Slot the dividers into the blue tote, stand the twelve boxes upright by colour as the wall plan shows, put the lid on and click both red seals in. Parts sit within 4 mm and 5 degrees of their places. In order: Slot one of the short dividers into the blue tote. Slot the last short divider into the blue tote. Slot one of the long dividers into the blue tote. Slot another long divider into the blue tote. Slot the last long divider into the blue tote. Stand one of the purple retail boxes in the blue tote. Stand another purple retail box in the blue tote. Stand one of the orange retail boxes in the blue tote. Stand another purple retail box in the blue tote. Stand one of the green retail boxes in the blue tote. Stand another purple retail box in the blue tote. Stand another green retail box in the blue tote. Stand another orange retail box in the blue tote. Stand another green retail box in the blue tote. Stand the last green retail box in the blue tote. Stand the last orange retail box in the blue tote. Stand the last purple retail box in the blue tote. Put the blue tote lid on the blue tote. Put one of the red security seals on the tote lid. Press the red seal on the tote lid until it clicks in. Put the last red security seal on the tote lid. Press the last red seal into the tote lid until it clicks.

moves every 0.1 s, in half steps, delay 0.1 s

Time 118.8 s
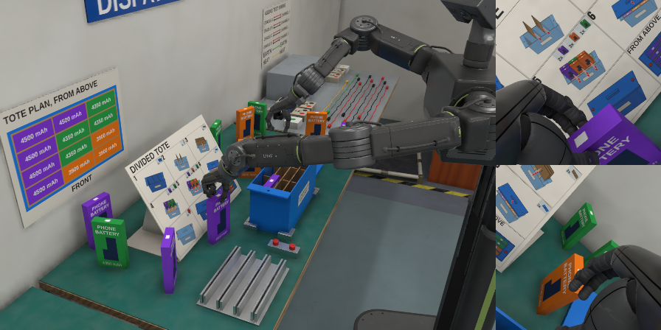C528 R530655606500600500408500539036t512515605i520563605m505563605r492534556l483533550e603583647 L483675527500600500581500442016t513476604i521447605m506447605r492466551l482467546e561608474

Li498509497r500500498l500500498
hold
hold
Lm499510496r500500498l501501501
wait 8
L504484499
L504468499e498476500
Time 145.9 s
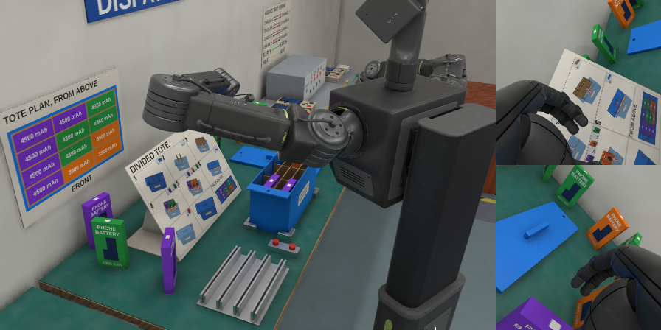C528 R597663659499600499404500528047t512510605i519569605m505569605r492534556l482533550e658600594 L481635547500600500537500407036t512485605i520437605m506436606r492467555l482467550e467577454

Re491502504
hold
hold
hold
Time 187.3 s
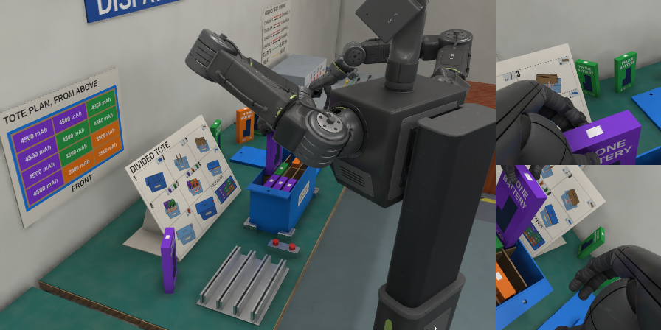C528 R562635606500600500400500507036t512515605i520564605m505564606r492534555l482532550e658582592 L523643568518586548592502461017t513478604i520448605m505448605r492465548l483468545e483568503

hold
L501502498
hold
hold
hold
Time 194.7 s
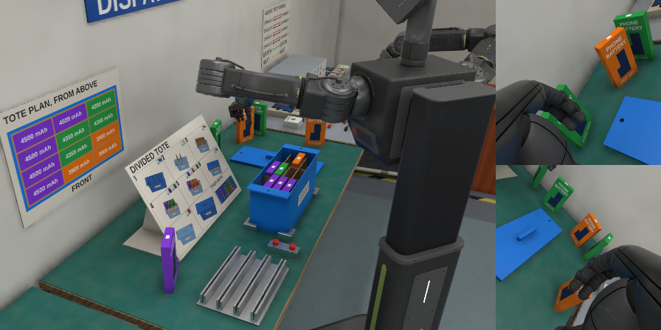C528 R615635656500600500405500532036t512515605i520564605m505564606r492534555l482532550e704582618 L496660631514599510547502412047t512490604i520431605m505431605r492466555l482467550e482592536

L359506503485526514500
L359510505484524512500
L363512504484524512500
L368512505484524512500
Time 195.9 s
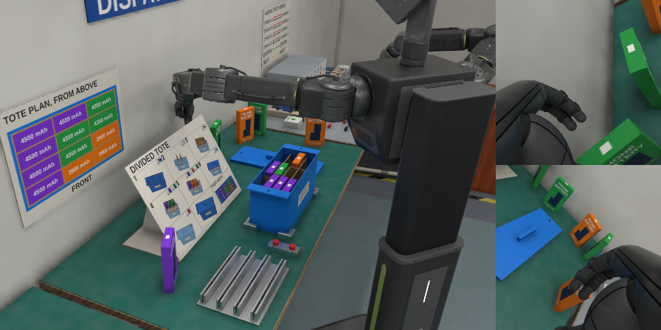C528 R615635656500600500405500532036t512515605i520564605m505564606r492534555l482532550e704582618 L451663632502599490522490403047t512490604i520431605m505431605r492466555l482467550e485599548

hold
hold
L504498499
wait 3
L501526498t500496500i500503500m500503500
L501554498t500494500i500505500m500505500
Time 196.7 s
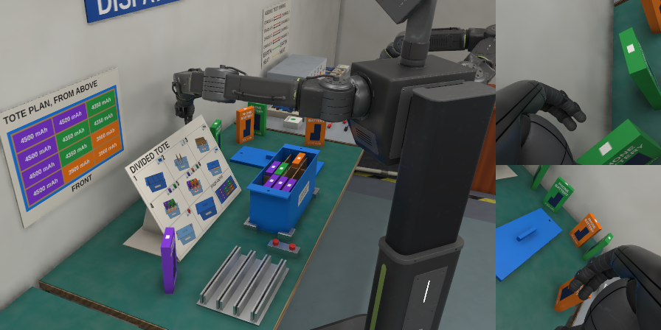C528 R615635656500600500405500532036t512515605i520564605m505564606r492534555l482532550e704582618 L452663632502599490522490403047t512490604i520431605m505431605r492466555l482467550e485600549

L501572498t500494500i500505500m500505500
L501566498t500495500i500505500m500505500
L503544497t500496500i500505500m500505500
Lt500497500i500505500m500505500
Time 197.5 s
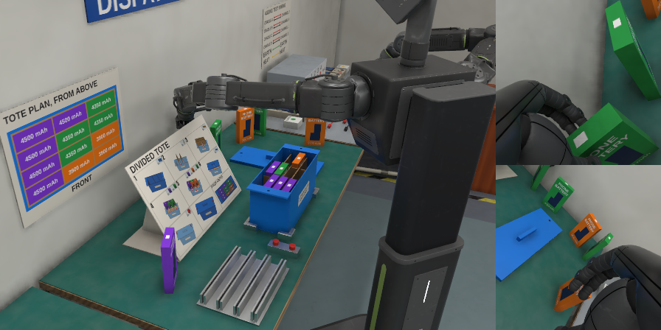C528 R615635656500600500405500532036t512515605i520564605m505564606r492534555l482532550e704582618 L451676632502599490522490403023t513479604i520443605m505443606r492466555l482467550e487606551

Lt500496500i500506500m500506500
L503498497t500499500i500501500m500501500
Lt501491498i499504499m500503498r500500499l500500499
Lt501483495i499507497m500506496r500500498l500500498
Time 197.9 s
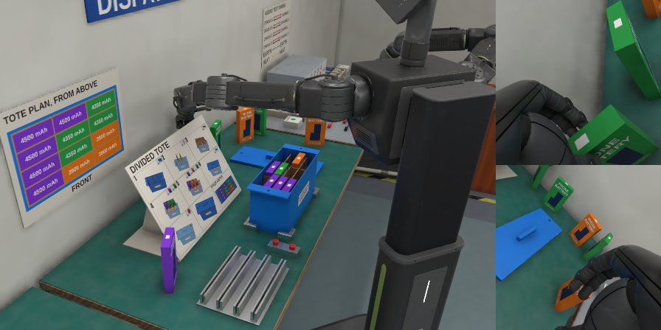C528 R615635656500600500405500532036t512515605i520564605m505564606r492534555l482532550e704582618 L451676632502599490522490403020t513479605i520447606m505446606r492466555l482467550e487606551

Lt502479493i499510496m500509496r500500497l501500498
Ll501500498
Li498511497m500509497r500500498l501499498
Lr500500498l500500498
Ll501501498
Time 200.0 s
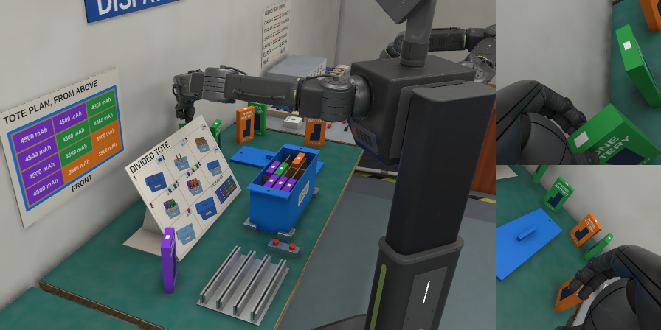C528 R615635656500600500405500532036t512515605i520564605m505564606r492534555l482532550e704582618 L453662632502600490519490402017t513476604i520447606m506447605r492467551l483468545e485598547

L553436473503540497500
L562444469503546497500
L564448468503548497500
L566450468503550497500
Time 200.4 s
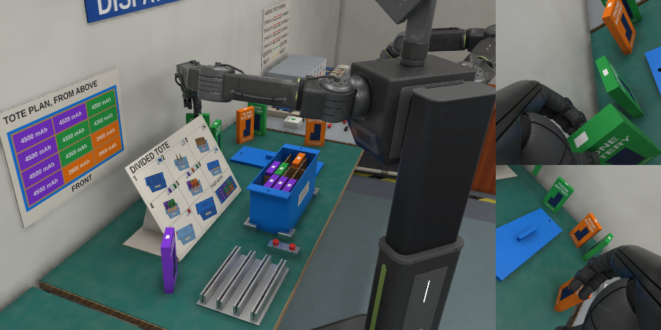C528 R615635656500600500405500532036t512515605i520564605m505564606r492534555l482532550e704582618 L461652627500600492496492400017t513476604i520447606m506447605r492467551l483468545e482595538

L566450468501550498500
L566450466501550498500
L566450468501550498500e498484476
L566452466501550498500
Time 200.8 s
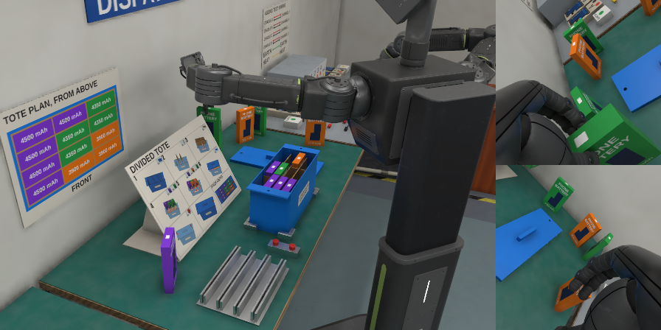C528 R615635656500600500405500532036t512515605i520564605m505564606r492534555l482532550e704582618 L472644622499600493469493405017t513476604i520447606m506447605r492467551l483468545e481594532

L566450468501550498500
L566450468501550498500
L566450468502550500500
L566452468502550500500
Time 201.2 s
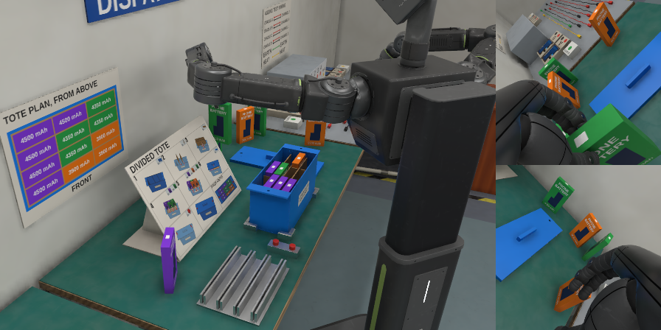C528 R615635656500600500405500532036t512515605i520564605m505564606r492534555l482532550e704582618 L482636618497600495444495417017t513476604i520447606m506447605r492467551l483468545e481592529

L566452466502550500500
L566456468502550500500
L568462465500550500500
L570472465500550500500
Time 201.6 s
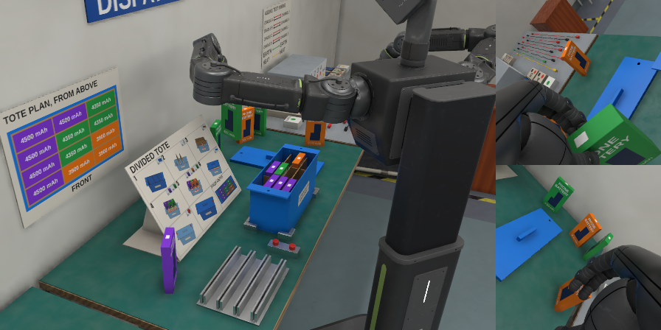C528 R615635656500600500405500532036t512515605i520564605m505564606r492534555l482532550e704582618 L493630612496600498424495436017t513476604i520447606m506447605r492467551l483468545e481591527

L572480464500550500500
L574490464500550500500
L576500464500550500500e501494504
L577506461498550500500
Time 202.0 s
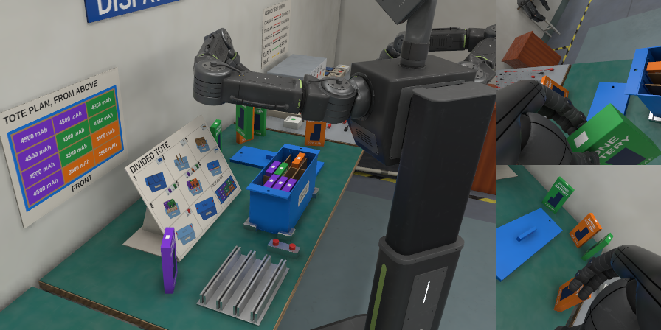C528 R615635656500600500405500532036t512515605i520564605m505564606r492534555l482532550e704582618 L504627607494600499409494459017t513476604i520447606m506447605r492467551l483468545e481590527

L577510461498550500500
L579510461499550502500
L580512463500548502500e504486516
L580512463500548502500e505480519
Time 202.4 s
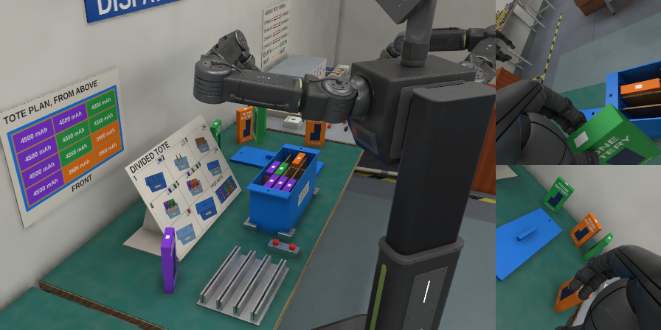C528 R615635656500600500405500532036t512515605i520564605m505564606r492534555l482532550e704582618 L516629601493600501401493486017t513476604i520447606m506447605r492467551l483468545e481589528

L577512461499548502500e505474521
L577512461499550502500e508464527
L577512461499550502500e510468533
L575510462499548502500e511474537
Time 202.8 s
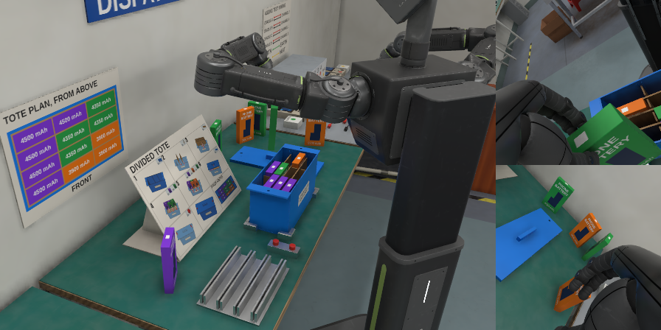C528 R615635656500600500405500532036t512515605i520564605m505564606r492534555l482532550e704582618 L529632595491600503401491514017t513476604i520447606m506447605r492467551l483468545e483584532

L572510464499546502500e511476538
L561508469499538502500e513472536
L547506474499530502500e511476530
L529502483498518500500e509484522
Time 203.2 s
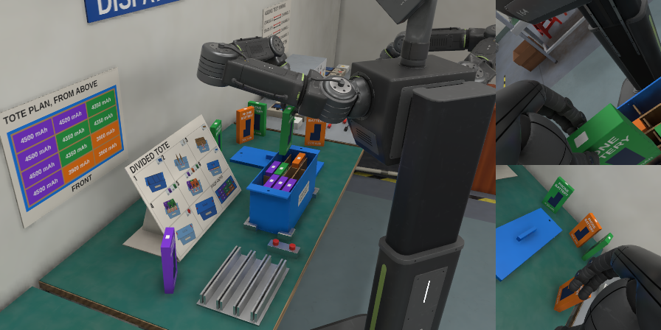C528 R615635656500600500405500532036t512515605i520564605m505564606r492534555l482532550e704582618 L539633590490599504407489536017t513476604i520447606m506447605r492467551l483468545e484580537

hold
L505500495
hold
hold
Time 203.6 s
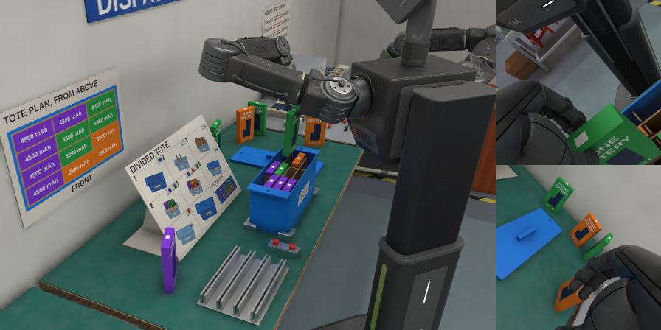C528 R615635656500600500405500532036t512515605i520564605m505564606r492534555l482532550e704582618 L541634589490599504409490540017t513476604i520447606m506447605r492467551l483468545e485579538

hold
L501512498499500496500
L500526498499500494500
L499536496498500492500
L499536496
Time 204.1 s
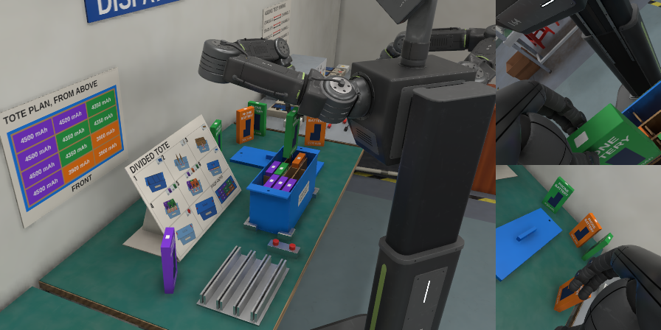C528 R615635656500600500405500532036t512515605i520564605m505564606r492534555l482532550e704582618 L541636589493600503409492540017t513476604i520447606m506447605r492467551l483468545e484581538

L499534496
L501532498
L501522498
hold
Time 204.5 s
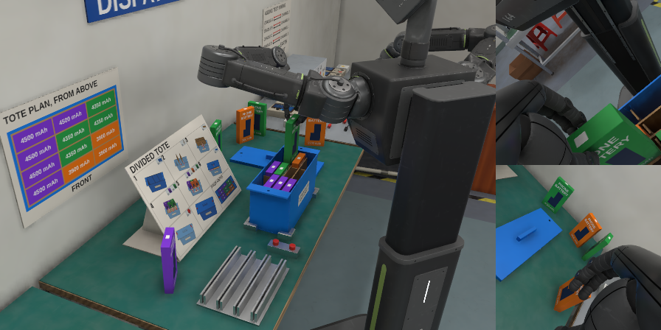C528 R615635656500600500405500532036t512515605i520564605m505564606r492534555l482532550e704582618 L541642589494600503408494540017t513476604i520447606m506447605r492467551l483468545e484584539

L500502498500500500500
hold
hold
hold
L501498498
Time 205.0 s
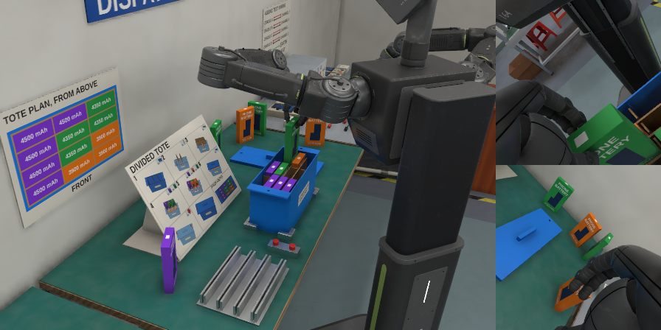C528 R615635656500600500405500532036t512515605i520564605m505564606r492534555l482532550e704582618 L541643589494600503408494540017t513476604i520447606m506447605r492467551l483468545e484584539

L501510498
L501530498
L501556498e502514516
L501580498e500522518
L501594498e501526522
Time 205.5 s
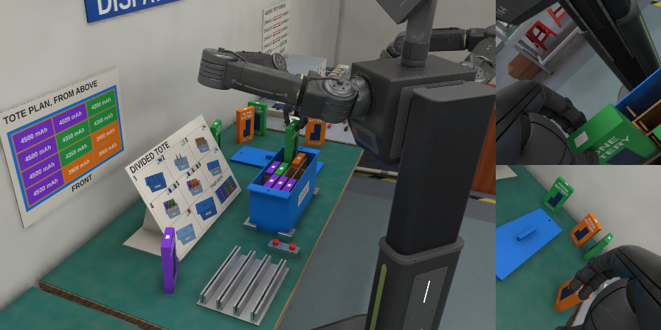C528 R615635656500600500405500532036t512515605i520564605m505564606r492534555l482532550e704582618 L541649589494600503408494540017t513476604i520447606m506447605r492467551l483468545e484586541

L501598498
L501588498
L501572496
L501550496
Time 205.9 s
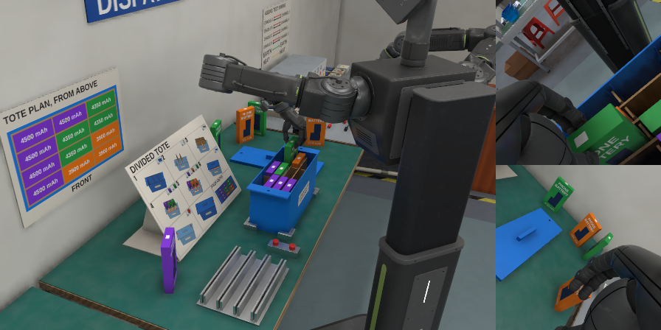C528 R615635656500600500405500532036t512515605i520564605m505564606r492534555l482532550e704582618 L541664589495600502408494540017t513476604i520447606m506447606r492467551l483468545e484592545

hold
hold
hold
hold
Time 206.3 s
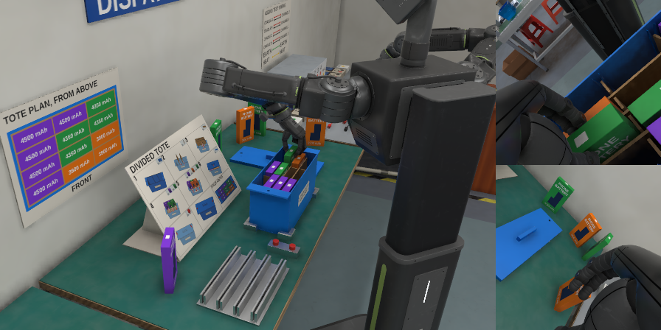C528 R615635656500600500405500532036t512515605i520564605m505564606r492534555l482532550e704582618 L541669589494600503408494540017t513476604i520447606m506447606r492467551l483468545e484594545

R493504504500506500500t500498500i500502500m500503500 L500500498t501486496i499508498m499507498
R484510512500514500500t500495500i500505500m500506500 Lt500495499i500503499m500502499
R473518523500526500500i500505500 Lt500501500i500499500m500499500
R466524531500536500500 L500498498t500501500
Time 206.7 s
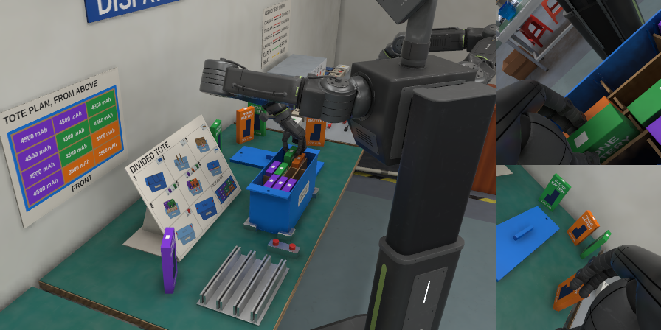C528 R613636658500600500408500539044t512511605i520568605m505568606r492534555l482532550e702581620 L541669589494600503408494540019t513478605i520446606m506446606r492467551l483468545e484594545

R459528536500542500500 L501496498t500501500i500498500m500498500
R456532541502546500500e443500538 L501490498t500502500i500497500m500498500
R453532544502546501500 L501482498t500505500i500493500m500494500r500500501l500500501
R453534544502548501500 L501474498t500507500i500491500m500492500r500500502
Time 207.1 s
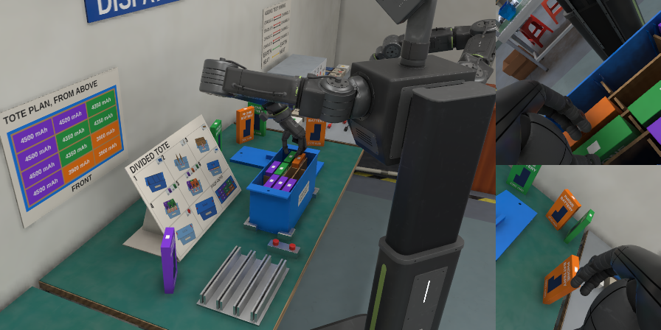C528 R606642665500600500420501560046t512510605i520569605m505569606r492534555l482532550e693580625 L541668589494600503408494540025t513480605i520442606m506442606r492467551l483468546e484593545

R453532544502548501500 L501462498t500505500i500494499m500494499r499500503l500500501
R452534542502548501500 L500452500500498500500r499499503l500500503
R452532542502548500500 L493436504500494500500e498470482
R452534542502548500500 L483426508500488500500r500500502
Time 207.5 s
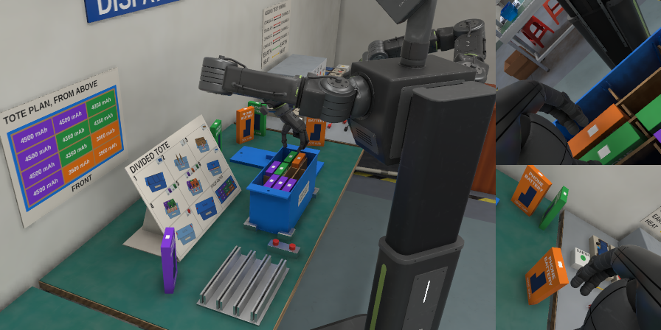C528 R598647672500600500438500579047t512510605i520569605m505569606r492534555l482532550e682581631 L541661589494600503408494539035t512485604i520437605m506437605r492466554l483468548e484590543

R453532544502548500500e412514529 L465432517500476498500m499500500r500500501l500500501
R453534544502548501500e409516526 L448448525501466498500
R453532544502548501500e406514520 L436466532501458498500
R453534544502548500500e405520516 L430474535501454498500
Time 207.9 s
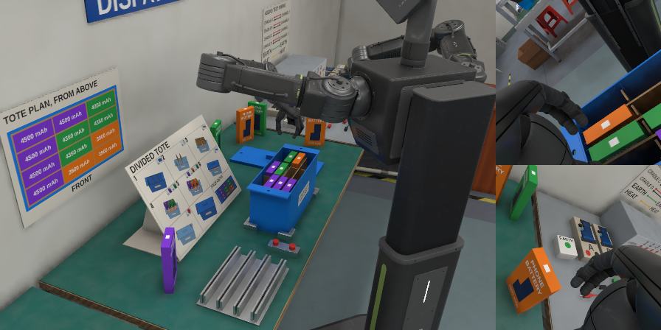C528 R590653680500600500462500592047t512510605i520569605m505569606r492534555l482532550e668584635 L534651593495600503403495523036t512485604i520436605m505437605r492466555l482468549e483588536

R453532544502548500500 L429478537501452498500l500499501
R453532544502548500500 L429478537501450498500
R454532542502546501500 L429478537501450498500
R458532539502544500500 L430478535501452498500
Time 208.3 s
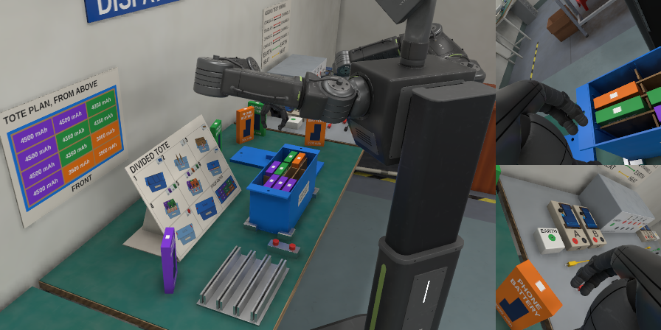C528 R582659687500600500487500599047t512510605i520569605m505569606r492534555l482532550e652588637 L522648599496600502400497496036t512485604i520436605m505437605r492466555l482467550e482588530

R465528533502538500500 L430476535501452498500
R472522527500532500500 L430478535502452500500
R483512516500520502500 L431478537500452500500
L431478537500452500500
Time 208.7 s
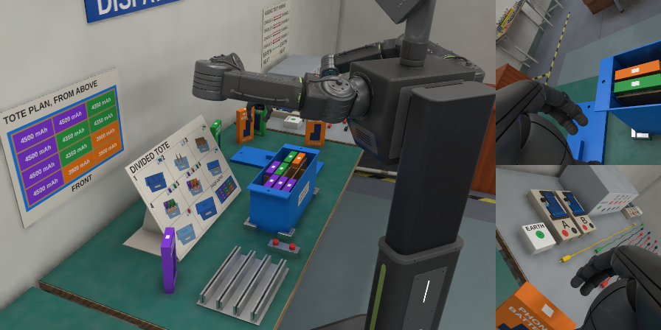C528 R577663692500600499506501600047t512510605i520569605m505569606r492534555l482532550e641594636 L510645605498600501405498469036t512485604i520436605m505437605r492466555l482467550e481589527

R500500502502504501500 L433476537502452500500e502488500
L433476537502452500500e502486501
L431476537502452500500e502490508
L431476537500452500500e502492510
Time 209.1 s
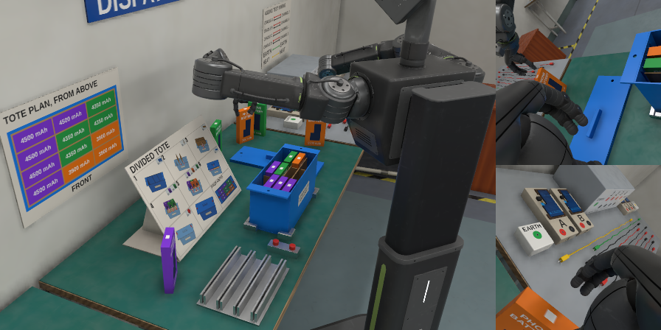C528 R576663693500600500508500600047t512510605i520569605m505569606r492534555l482532550e640594636 L498641612498600501417499444036t512485604i520436605m505437605r492466555l482467550e482588527

L431478537500452498500e502494516
L431478537500452500500e502494518
L432478535500452500500e503492520
L436478534500454500500e505488519
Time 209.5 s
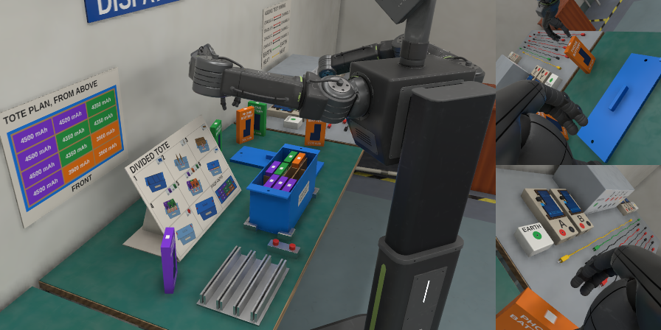C528 R576663693500600500508500600047t512510605i520569605m505569606r492534555l482532550e640594636 L486638618500600500435499424036t512485604i520436605m505437605r492466555l482467550e482587529

L445480529502460500500
L456484523502468500500
L473490515502480501500
L489494507500490502500
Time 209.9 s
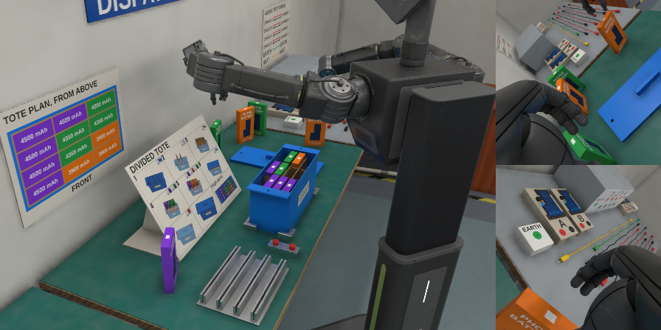C528 R576663693500600500508500600047t512510605i520569605m505569606r492534555l482532550e640594636 L478635622501600500451500413036t512485604i520436605m505437605r492466555l482467550e482585531

hold
hold
hold
hold
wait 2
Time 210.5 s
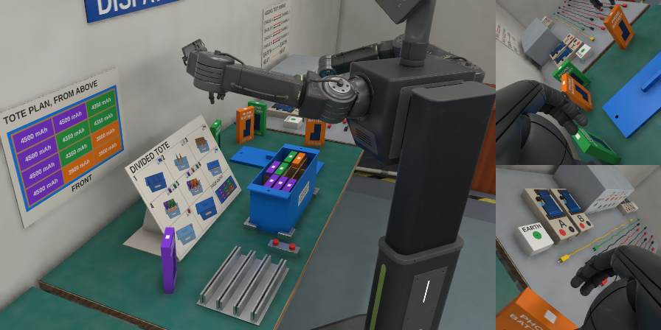C528 R576663693500600500508500600047t512510605i520569605m505569606r492534555l482532550e640594636 L477635623500600500453500412036t512485604i520436605m505437605r492466555l482467550e482585531

hold
R503528497t500506500i500495500m500495500
R504556499
R504572499t500506500i500495500m500495500e477544497
R504564499t500505500i500495500m500494500 L504498499
R501542498t500504500i500495500m500494500
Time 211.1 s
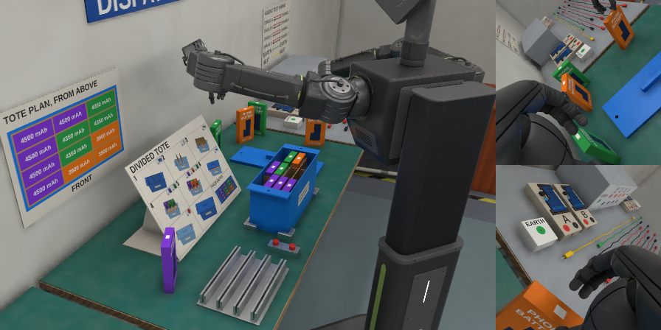C528 R576671693500600500508500600035t512516605i520564605m505564606r492534555l482532550e638600636 L477635623500600500453500412036t512485604i520436605m505437605r492466555l482467550e482585531

R503522497t500504500i500495500m500494500
Rt500504500i500495500m500494500
Rt500504500i500495500m500494500
Rt500505500i500495500m500494500
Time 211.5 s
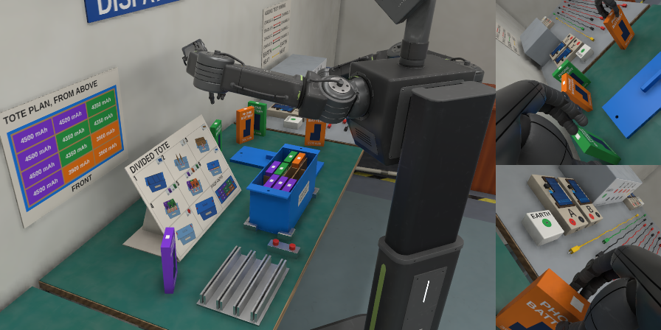C528 R576675693500600500508500600024t513521605i520557605m505556606r492534555l482532550e637601636 L477635623500600500453500412036t512485604i520436605m505437605r492466555l482467550e482585531

Rt500505500i500495500m500494500
Rt500500499i500494500m500499499
Rt500505499i500498500m500497499
Rt501513496i499496498m500494497r500500499l500501499
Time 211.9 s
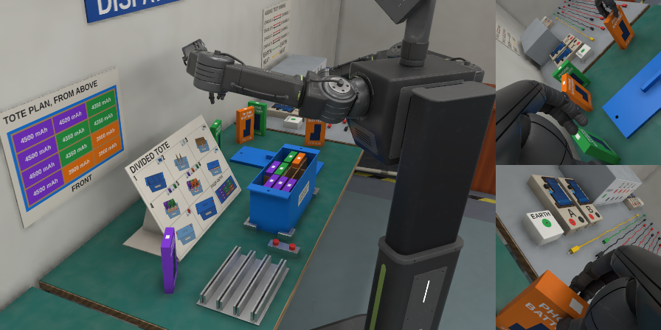C528 R576675693500600500508500600020t512521605i520553606m505553606r492534555l482532550e637601636 L477635623500600500453500412036t512485604i520436605m505437605r492466555l482467550e482585531

Rt502521494i499493497m500491496r500500497l501500498
Rt502522493i499491497m499490496
Rl501500498
Ri498491497m499490496r500500498l501500498
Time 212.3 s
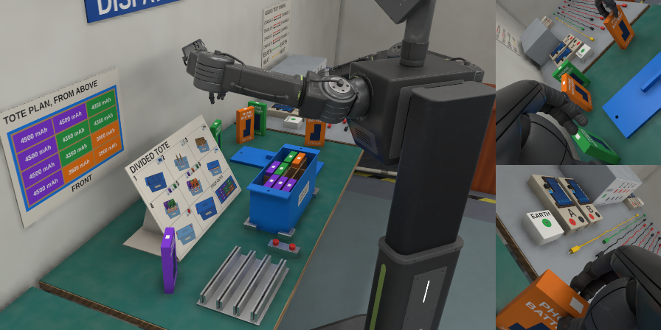C528 R576676693500600500508500600017t513524604i520553605m505553606r492534553l483533548e637601636 L477635623500600500453500412036t512485604i520436605m505437605r492466555l482467550e482585531

Rt502520494r500500498
Rl501499499
hold
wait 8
R503484497
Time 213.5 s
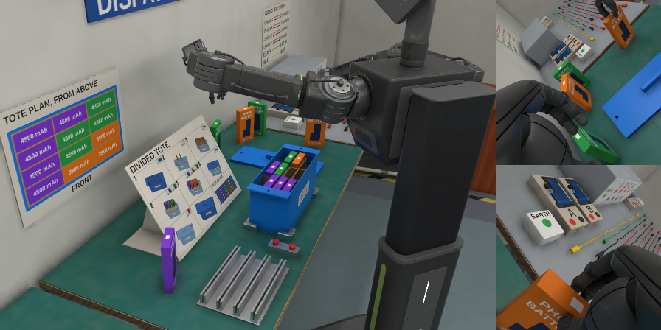C528 R576676693500600500508500600017t513524605i519553605m505553606r492533551l483532546e637601636 L477635623500600500453500412036t512485604i520436605m505437605r492466555l482467550e482585531

R503466497
R504442499
R503426495500498500500
R501414485500494500500e517450502
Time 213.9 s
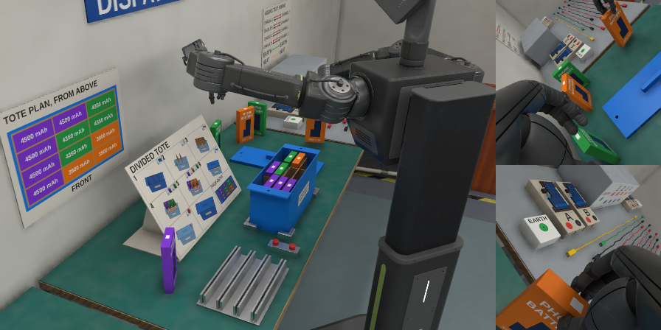C528 R576668693500600500508500600017t513524605i519553605m505553606r492533551l483532546e639597636 L477635623500600500453500412036t512485604i520436605m505437605r492466555l482467550e482585531

R496412466500488500500e521442501
R490414439500480500500e531436499
R485420411500470500500e536438498
R481424394498464500500e538440495
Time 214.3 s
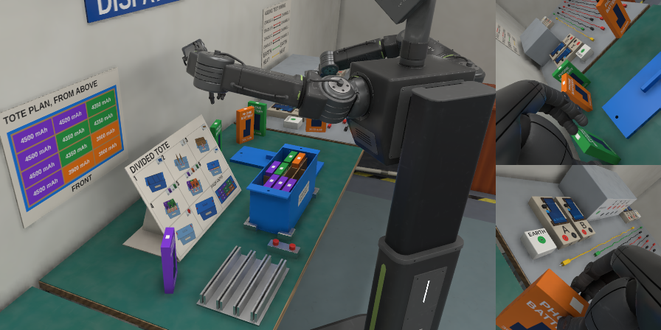C528 R575655685500600501499499600017t513524605i519553605m505553606r492533551l483532546e644587636 L477635623500600500453500412036t512485604i520436605m505437605r492466555l482467550e482585531

R481428385498460499500e535442492
R481428383498460499500
R480428381498458499500
R480428381498460500500
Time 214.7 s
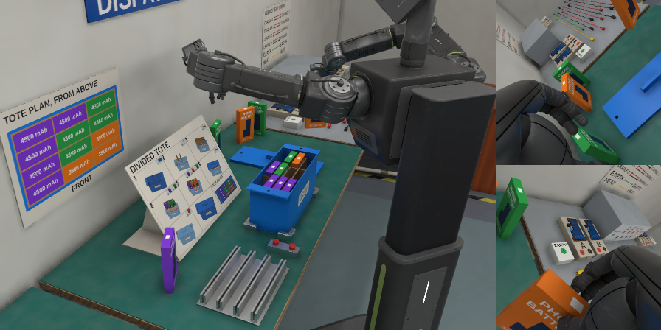C528 R571643666500600501476499597017t513524605i519553605m505553606r492533551l483532546e650577635 L477635623500600500453500412036t512485604i520436605m505437605r492466555l482467550e482585531

R480430381498458500500
R480434381498458500500e508454484
R477440378498458499500
R476450374498458499500
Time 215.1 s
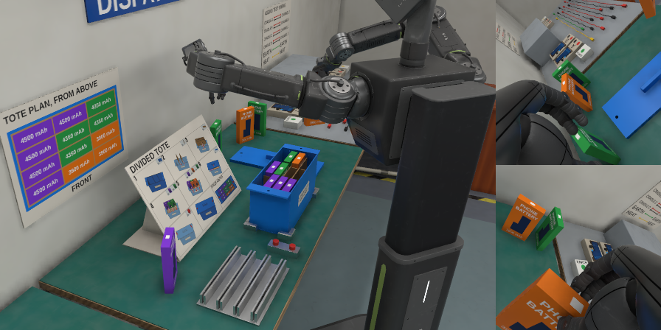C528 R567632647500600501455499589017t513524605i519553605m505553606r492533551l483532546e652570632 L477635623500600500453500412036t512485604i520436605m505437605r492466555l482467550e482585532

R475464368498458499500
R476480366498458500500
R476494366498458500500e467484489
R476506364498458500500e456488490
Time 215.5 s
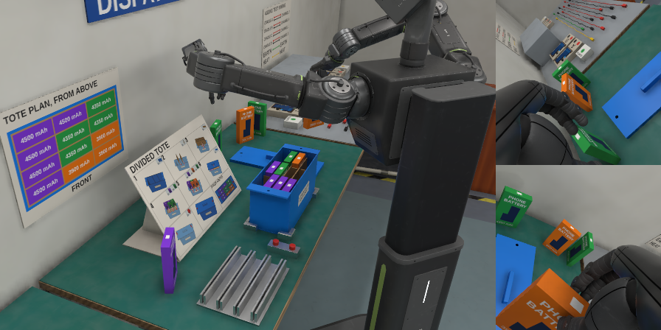C528 R563628626500600501435500576017t513524605i519553605m505553606r492533551l483532546e649566630 L477635623500600500453500412036t512485604i520436605m505437605r492466555l482467550e482585532

R476512364498458500500e448490488
R476516364498458500500
R476516366498460500500
R475516368498460500500
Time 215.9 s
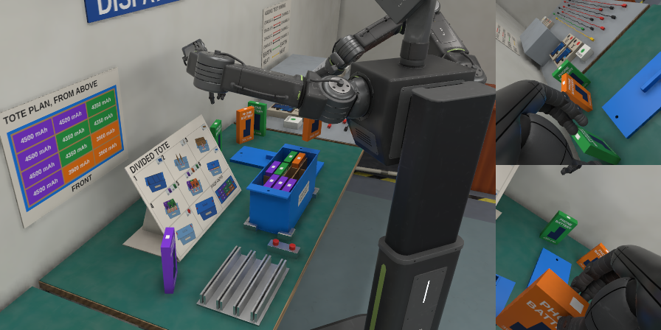C528 R558630605500600501420500559017t513524605i519553605m505553606r492533551l483532546e640564628 L477635623500600500453500412036t512485604i520436605m505437605r492466555l482467550e482585532

R479516376498462500500
R481514394498468500500
R486510415498474500500e448502481
R493506446
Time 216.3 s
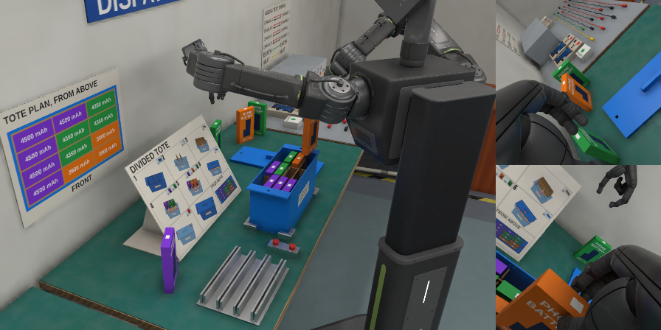C528 R554633587500600500410500543017t513524605i519553605m505553606r492533551l483532546e630565625 L477635623500600500453500412036t512485604i520436605m505437605r492466555l482467550e482585532

hold
hold
hold
hold
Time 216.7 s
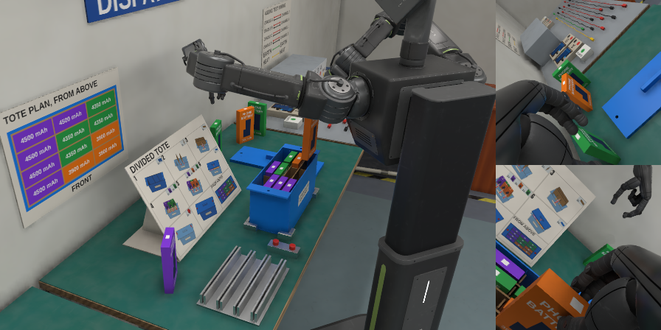C528 R554633583500600500408500540017t513524605i519553605m505553606r492533551l483532546e628565624 L477635623500600500453500412036t512485604i520436605m505437605r492466555l482467550e482585532

hold
R500514498500496500500
R500528498500494500500
R500538498500492500500
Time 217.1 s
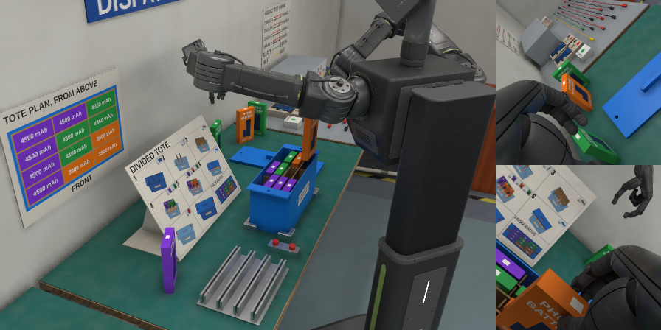C528 R554635583500600500408500539017t513524605i519553605m505553606r492533551l483532546e627566625 L477635623500600500453500412036t512485604i520436605m505437605r492466555l482467550e482585532

R500538498
R501536498500496500500
R501532498
R503522497
